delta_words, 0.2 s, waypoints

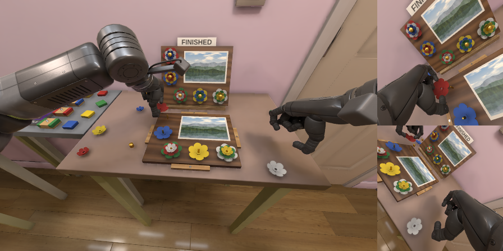R 233 256 221, 0 100 0, -32 0 95, 27, tips 16 18 107, 16 76 108, 6 43 75, -10 40 66, -22 39 59. L -100 267 364, 0 100 0, -1 0 -100, 26, tips 16 -19 106, 16 -75 107, 6 -44 70, -10 -41 62, -21 -40 56. Base. Head 3 26. Camera 1170, -1 68 73, 100 2 0

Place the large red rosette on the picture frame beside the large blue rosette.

R right 0t500500500i500501500m500500500r500500500l500500500 L right 2 down 1 tipaway 0 close 1t500500500i500501500m500500500r500500500l500500500 B500500500 E501500
